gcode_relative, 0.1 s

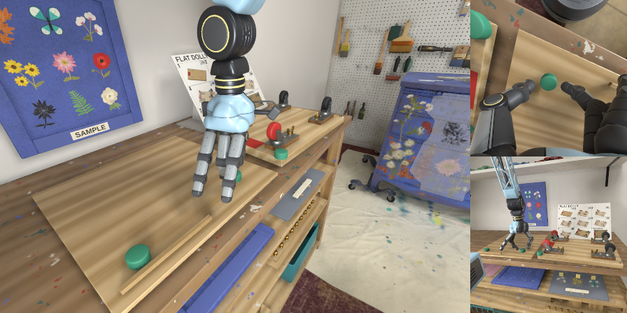R 577 -89 46, 0 0 -100, -15 99 0, 49, tips 0 -38 176, 30 124 157, 0 35 178, -30 124 157. Base. Camera 357 304 321, 42 -77 -48, -89 -46 -4

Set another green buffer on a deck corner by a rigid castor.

G91 G1 X0.7 Y-0.1 Z-2.9 A0.0 B0.0 C0.0 S40.7
M100 (thumb) 0.0 1.5 0.0
M100 (middle) 0.0 -1.8 0.0
